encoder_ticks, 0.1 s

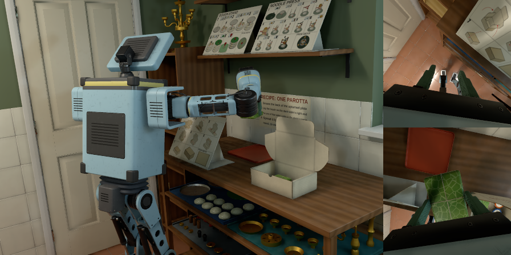R joints 97 75 -68 103 88 -97 27, 440 -454 306, 22 0 -97, 0 -100 0, 82. L joints 92 47 -81 139 75 -96 90, 334 168 207, 25 0 -97, 0 -100 0, 55. Torso joints 510. Base. Camera -1269 -1203 650, 82 54 -21, 54 -84 -7
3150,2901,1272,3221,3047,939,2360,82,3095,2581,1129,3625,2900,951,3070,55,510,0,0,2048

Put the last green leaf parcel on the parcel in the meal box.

3150,2900,1272,3220,3047,938,2360,77,3095,2581,1129,3625,2899,952,3069,55,510,-11,5,1975
